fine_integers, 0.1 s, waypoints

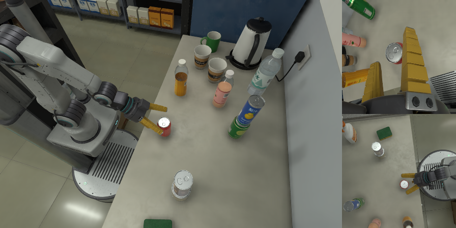R 451 59 80, 72 11 -69, -21 -91 -36, 91. Camera 598 -266 724, -15 50 -85, 96 28 -1
45053,5873,8048,-26251,4885,-10895,9119

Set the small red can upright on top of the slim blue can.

45965,6079,6045,-26222,4877,-10937,5128
